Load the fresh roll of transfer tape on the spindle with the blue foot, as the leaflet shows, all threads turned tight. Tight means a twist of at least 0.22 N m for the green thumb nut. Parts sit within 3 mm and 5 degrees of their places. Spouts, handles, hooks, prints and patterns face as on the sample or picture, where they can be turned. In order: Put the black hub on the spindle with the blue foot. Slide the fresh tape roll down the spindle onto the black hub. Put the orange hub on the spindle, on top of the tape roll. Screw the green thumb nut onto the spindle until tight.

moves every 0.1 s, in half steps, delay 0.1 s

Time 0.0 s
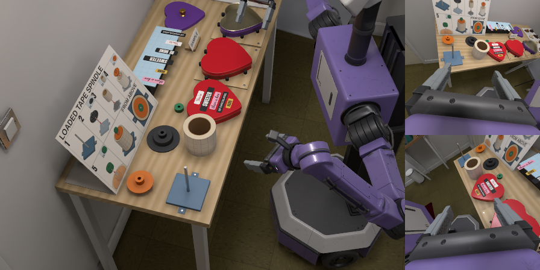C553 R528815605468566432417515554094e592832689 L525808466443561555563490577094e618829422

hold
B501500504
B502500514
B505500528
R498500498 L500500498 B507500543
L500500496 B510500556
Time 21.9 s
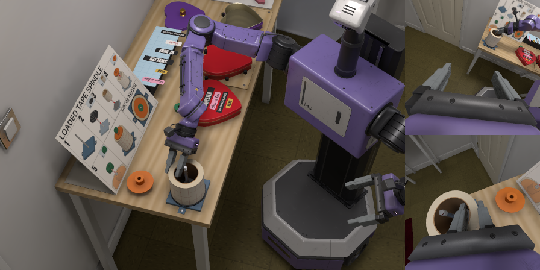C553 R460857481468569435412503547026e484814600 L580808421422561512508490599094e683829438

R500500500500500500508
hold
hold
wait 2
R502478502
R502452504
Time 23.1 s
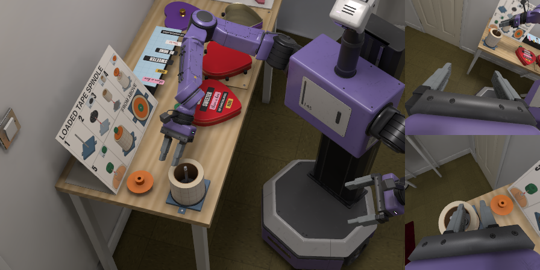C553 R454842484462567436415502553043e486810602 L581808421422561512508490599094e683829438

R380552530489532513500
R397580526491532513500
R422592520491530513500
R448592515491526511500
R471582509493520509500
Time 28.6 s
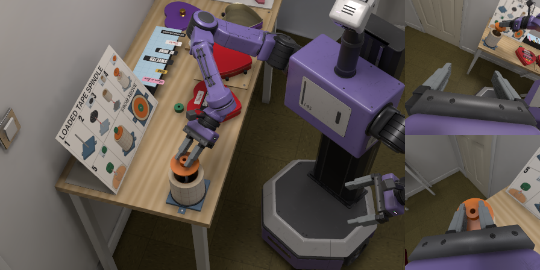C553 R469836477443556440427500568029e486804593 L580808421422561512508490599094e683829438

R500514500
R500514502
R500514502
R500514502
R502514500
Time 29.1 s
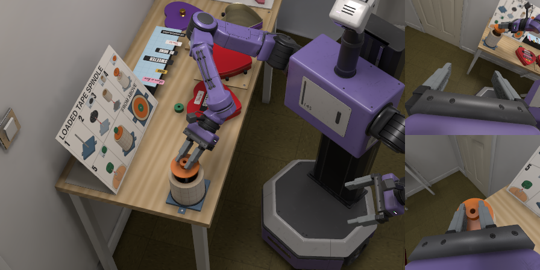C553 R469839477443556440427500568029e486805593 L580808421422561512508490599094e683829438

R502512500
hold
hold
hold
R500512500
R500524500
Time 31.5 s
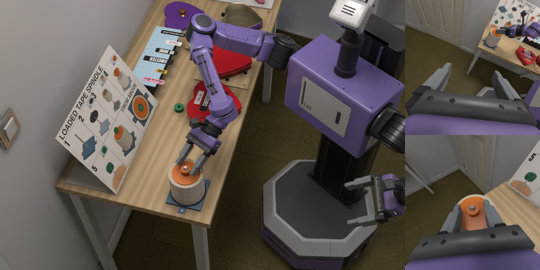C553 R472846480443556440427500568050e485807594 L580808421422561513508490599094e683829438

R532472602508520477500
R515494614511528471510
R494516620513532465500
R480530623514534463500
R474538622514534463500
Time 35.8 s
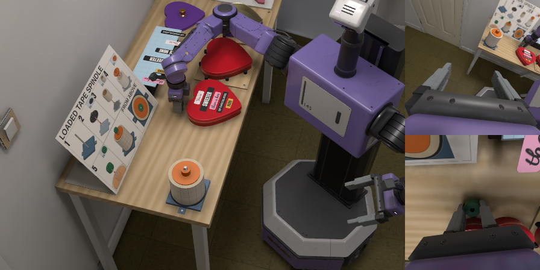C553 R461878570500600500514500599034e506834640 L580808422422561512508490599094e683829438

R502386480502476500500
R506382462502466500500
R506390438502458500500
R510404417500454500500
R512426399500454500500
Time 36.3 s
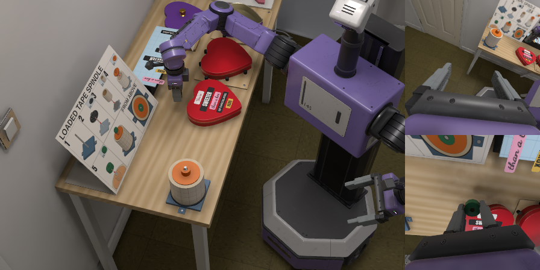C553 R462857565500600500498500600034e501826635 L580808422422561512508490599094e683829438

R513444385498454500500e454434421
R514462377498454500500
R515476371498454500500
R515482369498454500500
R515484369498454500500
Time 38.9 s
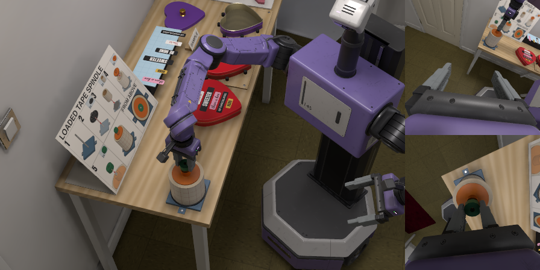C553 R471843480500600500412500547034e492800560 L580808421422561512508490599094e683829438

R500508502
R500506500
R500506500
R500506500
hold
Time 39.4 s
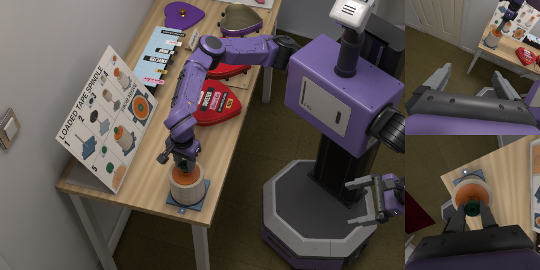C553 R471845480500600500412500547034e491801560 L580808421422561512508490599094e683829438

hold
R500504502500542500500
R500504502500584500500
R500504502500618500500
R500504502500628500500
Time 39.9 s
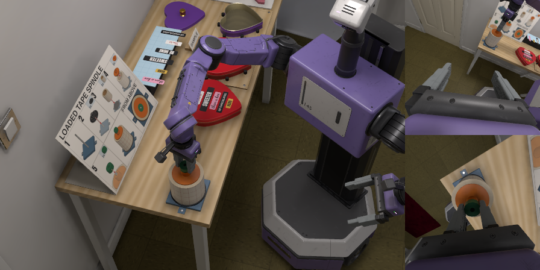C553 R471845480500600500421500562034e491802560 L580808421422561512508490599094e683829438

R500504502500630500500e494516501
R500504502500632500500
R500504502500632500500
R500504502500632500500
R500504504500632500500
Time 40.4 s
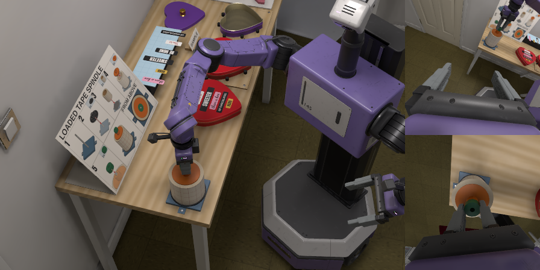C553 R471845479500600500511500599034e490804560 L580808421422561512508490599094e683829438

R500504504500632500500
R500504504500632500500
R500504504500630500500
R499504506500630500500
R499504506500632500500
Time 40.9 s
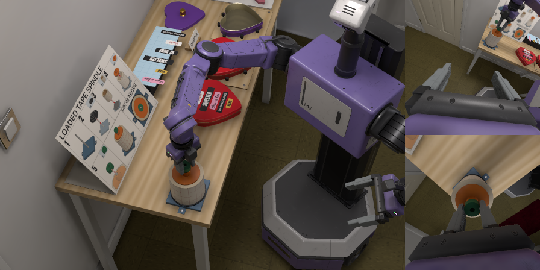C553 R471845479500600500581500559034e490806560 L580808421422561512508490599094e683829438

R499504506500632500500
R501504506500632500500
R501504506500632500500e494522501
R501504506500624500500
R501504506500590500500
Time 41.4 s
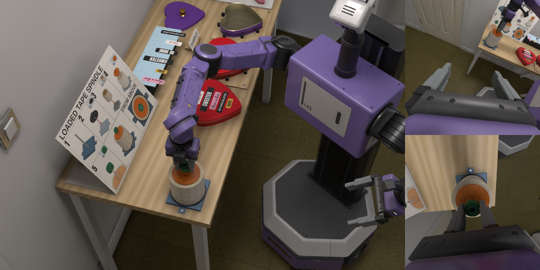C553 R471845479500600500592500461034e489810559 L580808421422561513508490599094e683829438

R503504506500550500500
hold
hold
hold
R502502504502486500511
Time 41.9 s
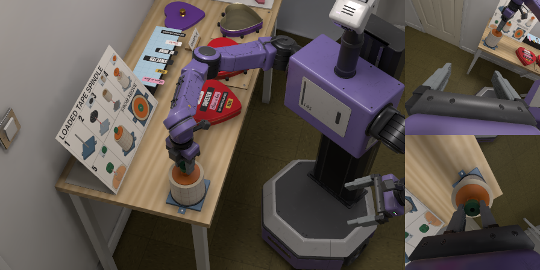C553 R471845479500600500576500436034e489811559 L580808421422561513508490599094e683829438

R502500502502464500500
R500500502500428500500
R498498498500394500500
R498500498500372500500
R500498498500362500500
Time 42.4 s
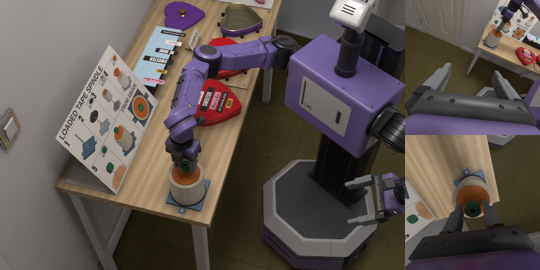C553 R471845479500600500596500473045e489809559 L580808422422561512508490599094e683829438

R500498500500360500500 L502500500
R500498500500360500500
R500500502500362500500 L500500500
R500500502500362500500
R500500500500360500500
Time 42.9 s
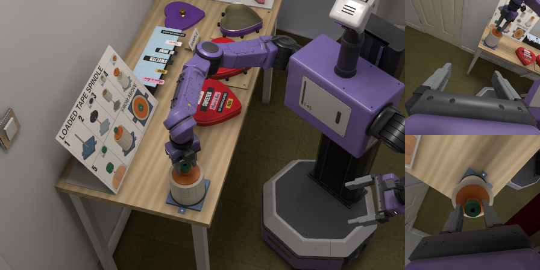C553 R471845479500600500575500566045e490806560 L581808421422561512508490599094e683829438

R500500500500360500500
R500500500500360500500
R500498500500360500500
R500500500500360500500
R500500500500360500500
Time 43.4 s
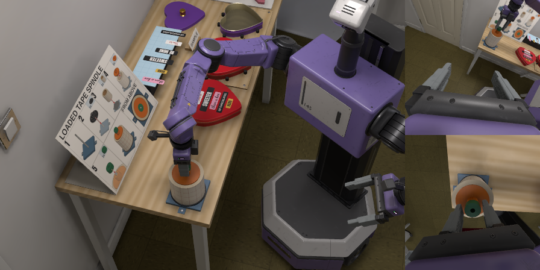C553 R471845479500600500484500599045e491803560 L580808421422561512508490599094e683829438

R500500500500360500500
R500500500500360500500
R500500500500360500500
R500500500500362500500
R500500502500362500500
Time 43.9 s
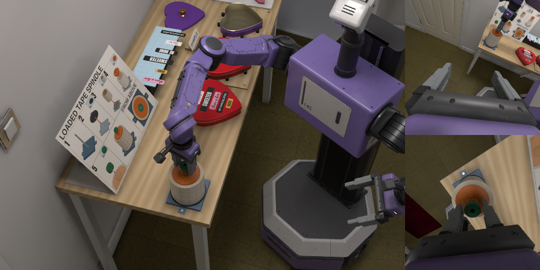C553 R471845479500600500408500540045e492801560 L580808421422561512508490599094e683829438

R500500500500360500500
R500500500500360500500
R500498500500360500500e500500500
R500498500500360500500
R500500502500360500500
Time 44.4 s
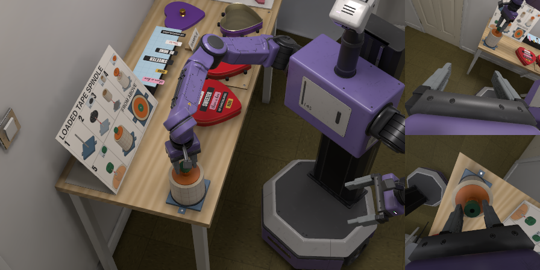C553 R471845479500600500412500453045e493800560 L580808421422561512508490599094e683829438

R500500502500360498500
R500500500500360498500
R500500500500362500500
R500500500500368500500
R500500500500406500500
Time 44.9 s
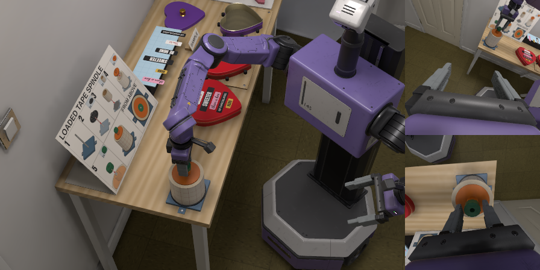C553 R471845479500600500502500400045e493799560 L580808421422561512508490599094e683829438

R500500502500448500500
R500500500
R500500500500496500460
R500498500500500500460
R500500500500500500466
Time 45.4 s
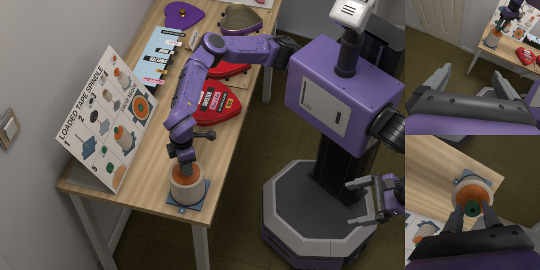C553 R471845479500600500534500406034e493798560 L580808421422561512508490599094e683829438

hold
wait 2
R500500500500546500500
R500500500500592500500
R500500500500632500500
R500500500500642500500
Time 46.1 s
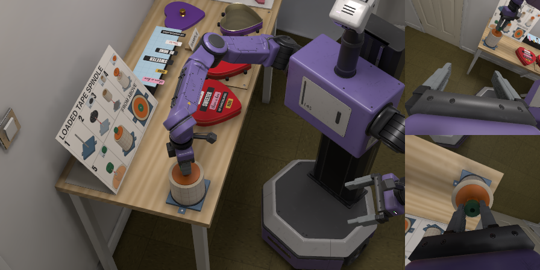C553 R471845479500600500515500401034e493798560 L580808421422561512508490599094e683829438

R500500500500644500500
R500500500500644500500
R500500500500644500500
R500500500500644500500
R500500500500644500500
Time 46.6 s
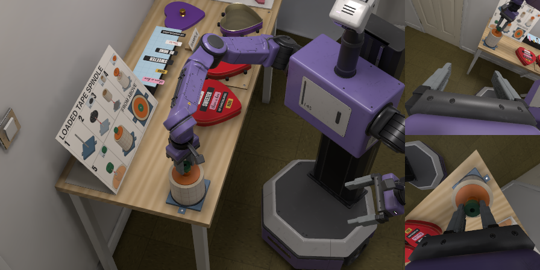C553 R471845479500600500423500436034e493799560 L580808421422561512508490599094e683829438

R500500498500644500500
R500500498500644500500e494514497
R500500498500644500500
R498500498500644500500
R498500498500644500500
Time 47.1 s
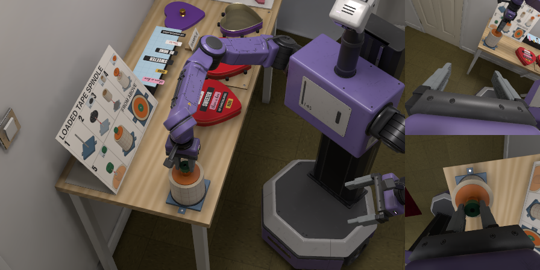C553 R471845479500600500406500533034e492801560 L580807422422561512508490599094e683829438

R498500500500644500500
R498500500500646500500
R498500500500646500500
R498500500500646500500
R498500500500644500500
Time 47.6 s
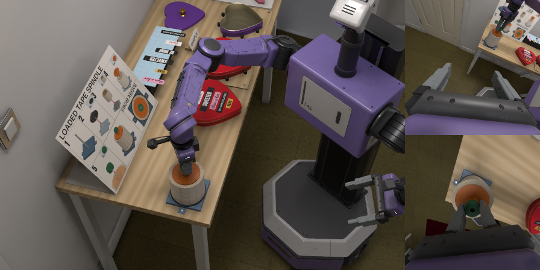C553 R471845479500600500480500598034e491804560 L580808421422561512508490599094e683829438

R498500500500644500500
R498500500500644500500
R498500500500644500500
R498500500500644500500
R498500500500644500500e494520495
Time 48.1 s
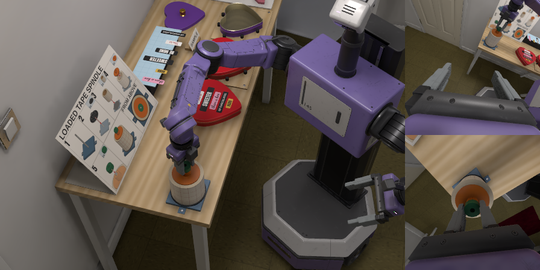C553 R471845479500600500574500567034e490806560 L580808421422561512508490599094e683829438

R498500500500644500500
R498500500500644500500
R500500500500644500500
R500500500500638500500
R500500500500598500500
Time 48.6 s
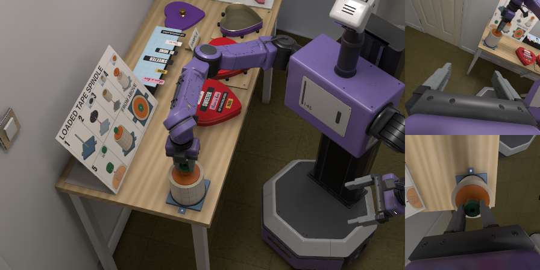C553 R471845479500600500592500461034e489810559 L580808421422561512508490599094e683829438

R500500500500554500500
hold
hold
hold
R500500500500466500511
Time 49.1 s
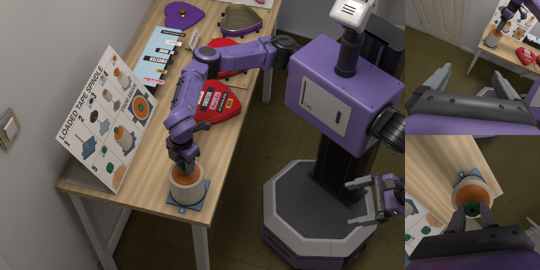C553 R471845479500600500574500433034e489811559 L580808421422561512508490599094e683829438

R500500500500428500500
R500500500500390500500
R500498502500370500500
R500498502500360500500
R500498500500354500500
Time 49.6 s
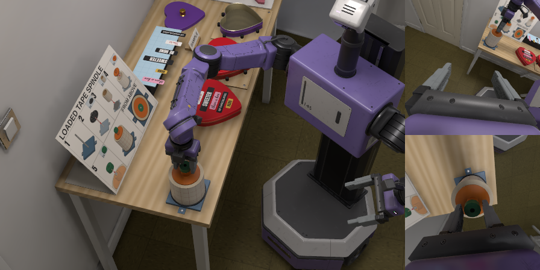C553 R471845479500600500597500477045e489809559 L580808421422561512508490599094e683829438

R500500500500354500500
R500500500500354500500
R500500500500354500500
R500500500500354500500
R500500500500354500500
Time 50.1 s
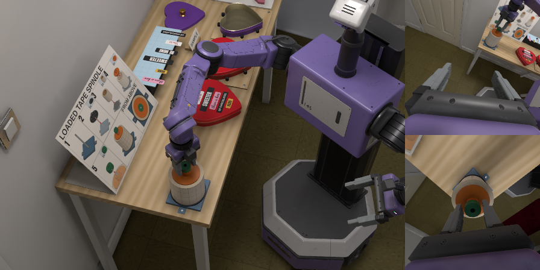C553 R471845479500600500569500573045e490806559 L580808421422561512508490599094e683829438

R500500500500354500500
R500498500500354500500
R500498500500354500500
R500500500500354500500
R500500500500354500500
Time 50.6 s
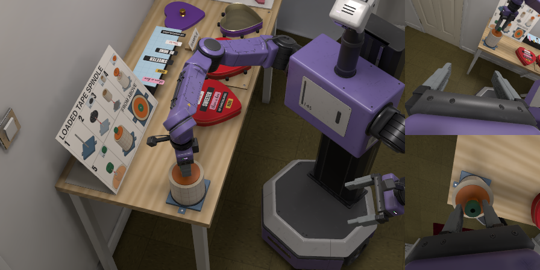C553 R471845479500600500471500596045e491803559 L580808421422561512508490599094e683829438

R500500500500354500500
R500500500500354500500
R500500500500354500500
R500500500500354500500
R500500502500354498500
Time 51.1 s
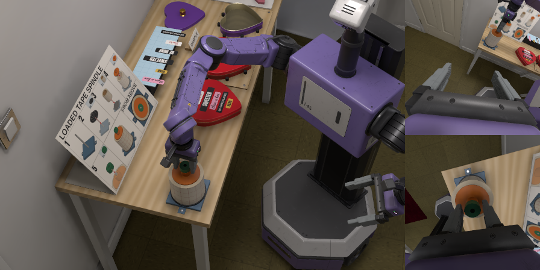C553 R471845479500600500403499523045e492801560 L580808421422561512508490599094e683829438

R500500502500356498500
R500498500500356498500
R500498500500354500500e500500500
R500498500500354500500
R500500500500354500500
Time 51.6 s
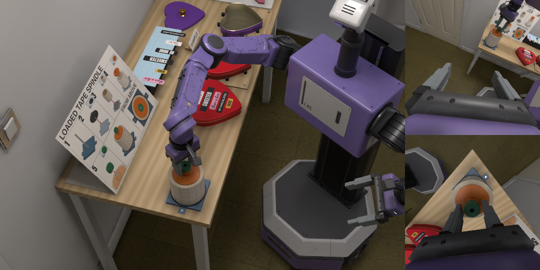C553 R471845479500600500439500421045e493799560 L580808421422561512508490599094e683829438

R498500500500354500500
R500500500500362500500
R502500500500400500500
hold
R500500502500482500500
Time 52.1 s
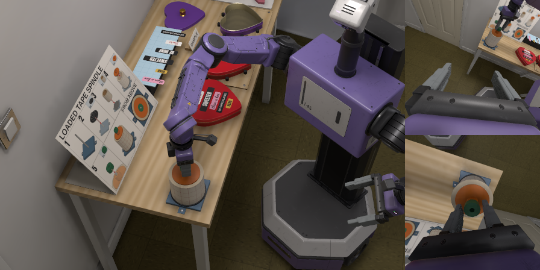C553 R471845479500600500527500404045e493798560 L580808421422561512508490599094e683829438

R498500502500496500460
R498500502500500500460
R500500500500500500464
hold
hold
hold
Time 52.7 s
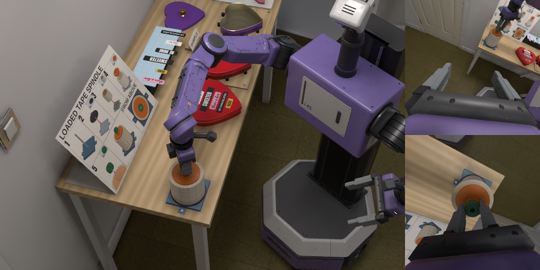C553 R471845479500600500531500405034e493798560 L580808421422561512508490599094e683829438

R500500500500548500500
R500500500500594500500
R500500500500634500500
R500500500500642500500
R500500500500646500500
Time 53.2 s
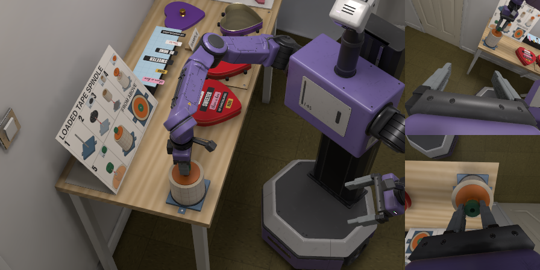C553 R471845479500600500471500404034e493799560 L580808421422561512508490599094e683829438

R500500500498646500500
R500500500498646500500
R500500500500646500500
R500500500500646500500
R500500500500646500500
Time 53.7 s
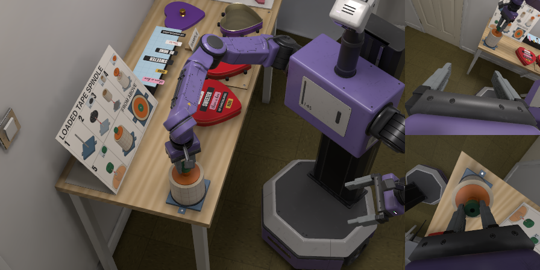C553 R471845479500600500403500478034e492800560 L580808421422561512508490599094e683829438

R500500500500646500500
R500500500500646502500
R498500500500646502500e494516499
R498500500500646502500
R498500500500646500500
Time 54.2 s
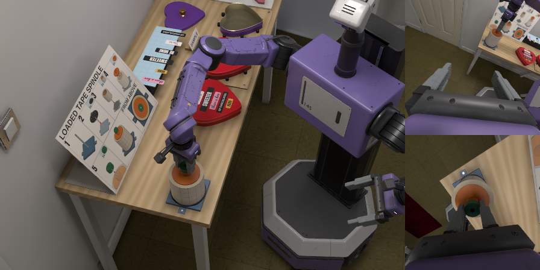C553 R471845479500600500424500565034e492801560 L580808421422561512508490599094e683829438

R498500500500646500500
R498500500500646500500
R498500500500646502500
R498500500500646502500
R498500500500646500500
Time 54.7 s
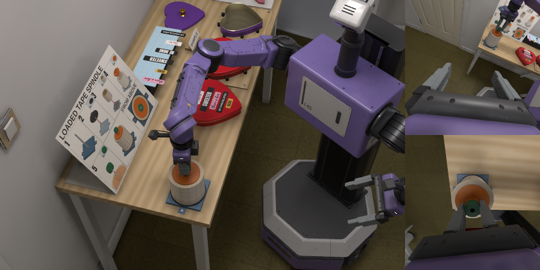C553 R471845479500600500529500596034e490805560 L580808421422561512508490599094e683829438

R498500500500646500500
R498500500500646500500
R498500500500646500500
R498500500500646500500
R498500500500646500500
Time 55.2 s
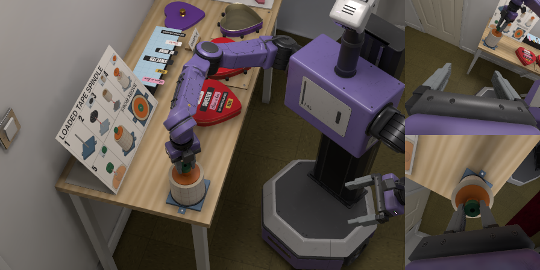C553 R471845479500600500594500533034e490807560 L580808421422561512508490599094e683829438

R500500500500646500500
R500500500500646500500
R500500500500638500500e495526493
R500500500500600500500
R500500500500556500500
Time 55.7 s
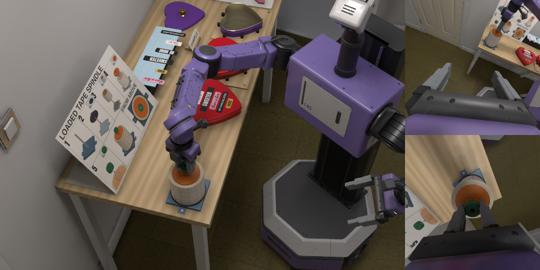C553 R471846479500600500577500436034e489810559 L580808421422561512508490599094e683829438

hold
hold
hold
R500500500500464500511
R500500500500426500500
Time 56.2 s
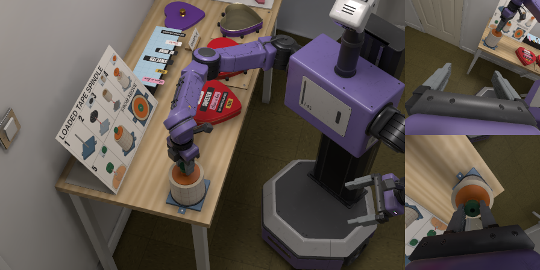C553 R471846479500600500568500427045e488812559 L580808421422561512508490599094e683829438

R500500500500388500500
R500498500500370500500
R500498500500360500500
R500500500500356500500
R500500500500354500500
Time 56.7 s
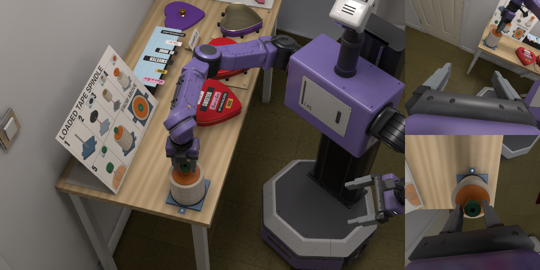C553 R471845479500600500600500508045e489809559 L580808421422561512508490599094e683829438

R500500502500354500500
R500498502500354500500
R500498500500354500500
R500500500500354500500
R500500500500354500500
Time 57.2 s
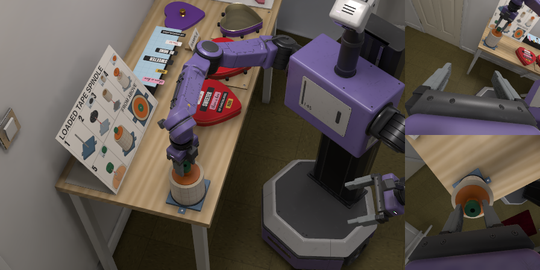C553 R471845479500600500543500590045e490805560 L580808421422561512508490599094e683829438

R500500500500354500500
R500500500500354500500
R500500500500354500500
R500500500500354500500
R500498500500354500500
